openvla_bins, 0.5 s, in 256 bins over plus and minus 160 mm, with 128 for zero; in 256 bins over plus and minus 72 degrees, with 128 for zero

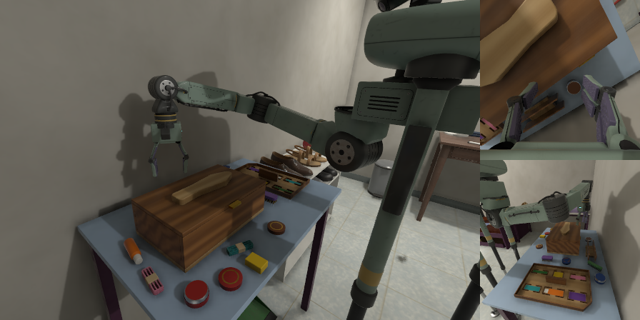R -221 29 714, -1 96 30, -97 7 -24, 78. Base. Camera 456, 3 -93 -36

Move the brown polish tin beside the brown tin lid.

85 159 176 133 154 139 165 128 128 128
